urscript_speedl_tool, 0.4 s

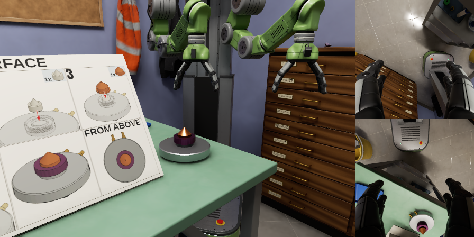R 67 125 905, 0 100 0, 96 0 -29, 126, tips 18 -74 147, 18 74 147, -18 74 147, -18 -74 147. L 407 125 831, 0 100 0, -96 0 29, 126, tips 18 74 147, 18 -74 147, -18 -74 147, -18 74 147. Base. Camera 270, 0 26 96, 100 1 0

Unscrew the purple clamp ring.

speedl(in_tool([0.001, 0.000, 0.000, 0.00, 0.00, 0.00]), a=5) # right
rq_move(0) # right
set_thumb([0.000, 0.000, 0.000]) # right
set_index([0.000, 0.000, 0.000]) # right
set_middle([0.000, 0.000, 0.000]) # right
set_ring([0.000, 0.000, 0.000]) # right
speedl(in_tool([-0.001, 0.000, 0.000, 0.00, 0.00, 0.00]), a=5) # left
rq_move(0) # left
set_thumb([0.000, 0.000, 0.000]) # left
set_index([0.000, 0.000, 0.000]) # left
set_middle([0.000, 0.000, 0.000]) # left
set_ring([0.000, 0.000, 0.000]) # left
set_base([0.073, -0.053, 0.380])
